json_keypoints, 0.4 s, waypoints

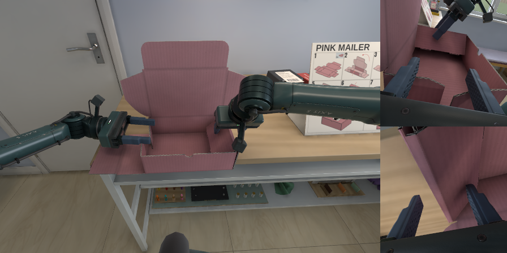R 510 -151 68, 50 1 -86, 1 100 2, 63. L 508 88 80, -8 -99 -8, -100 9 -2, 67. Base. Head -4 40. Camera 112 -6 421, 76 -5 -64, -7 -100 0
{"right": {"points": [449.5, -152.3, 171.6, 509.6, -192.2, 67.2, 510.5, -109.6, 68.8]}, "left": {"points": [517.8, 207.0, 89.1, 464.3, 91.5, 78.8, 551.2, 84.0, 80.7]}, "base": [0.0, 0.0, 0.000], "head": [-0.071, 0.699]}

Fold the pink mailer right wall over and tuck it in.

{"right": {"points": [450.4, -154.5, 168.6, 510.3, -195.9, 64.8, 511.1, -114.0, 65.0]}, "left": {"points": [517.8, 208.1, 78.3, 463.8, 92.8, 66.5, 551.6, 85.4, 66.5]}, "base": [0.0, -0.1, 0.000]}
